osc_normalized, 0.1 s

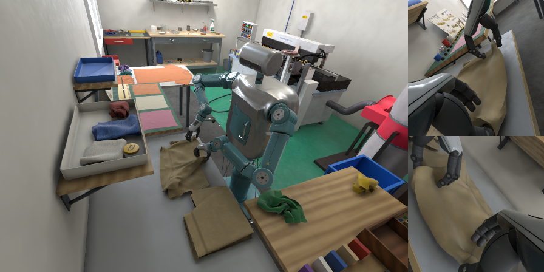R 362 -177 37, 6 3 -100, 93 37 7, 45, tips 15 17 124, 21 76 125, 4 76 125. L 372 17 37, 4 -6 -100, -56 83 -7, 45, tips 15 -16 125, 21 -77 126, 4 -76 125. Base. Camera 755 819 860, -35 -73 -59, -92 38 7

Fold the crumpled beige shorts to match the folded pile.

[0.000, 0.000, 0.013, 0.000, 0.000, 0.000, 0.07, 0.000, 0.000, 0.000, 0.000, 0.000, 0.000, 0.000, 0.000, 0.000, 0.000, 0.000, 0.013, 0.000, 0.000, 0.000, 0.08, 0.000, 0.000, 0.000, 0.000, 0.000, 0.000, 0.000, 0.000, 0.000, 0.000, 0.000, 0.000]
